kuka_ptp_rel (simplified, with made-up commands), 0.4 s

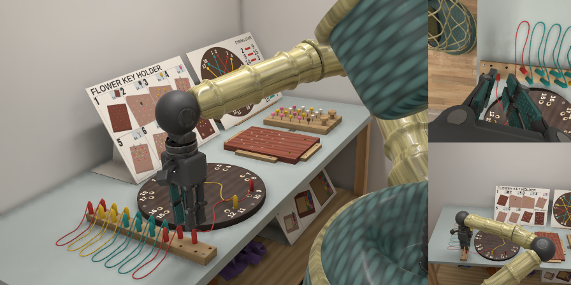R joints 130 55 63 126 -68 -83 -15, 563 -210 89, -1 -1 -100, 98 -18 -1, 23. Torso joints 444. Camera -7 452 618, 55 -74 -39, -82 -57 -6

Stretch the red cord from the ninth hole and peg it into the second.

PTP_REL {A1 -0.48, A2 -1.57, A3 0.62, A4 -0.06, A5 0.33, A6 0.60, A7 1.34}
